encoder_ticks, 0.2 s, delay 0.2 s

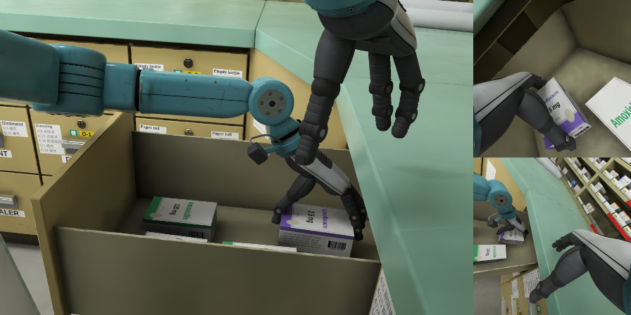R joints 127 17 -85 116 -108 98 -83, 509 -6 315, 0 0 -100, 100 0 0, 96, tips 15 -12 123, 21 106 124, 4 106 125. L joints 81 30 -68 69 76 -53 -17, 678 141 54, -5 0 -100, -66 75 4, 96, tips 15 18 119, 21 -113 121, 4 -108 123. Torso joints 99. Camera 206 -209 468, 57 68 -46, 78 -62 5
3491,2238,1083,3370,817,3159,1107,96,15,-12,123,21,106,124,4,106,125,2969,2387,1276,2835,2912,1439,1855,96,15,18,119,21,-113,121,4,-108,123,99

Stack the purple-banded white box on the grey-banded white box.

3491,2238,1083,3370,817,3160,1107,96,15,-12,123,21,106,124,4,106,125,2989,2475,1268,2960,2927,1412,1910,96,15,13,120,21,-103,125,4,-106,124,99
